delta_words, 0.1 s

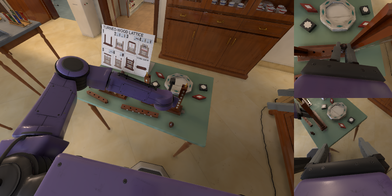R 532 410 274, -43 71 55, 79 0 62, 94. L 147 573 391, 39 74 55, 82 0 -57, 19. Base. Camera 696, 0 83 56, 100 0 0

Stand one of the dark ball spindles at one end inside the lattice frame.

R right 0 L right 2 away 3 tipaway 0 close 19 B500500500
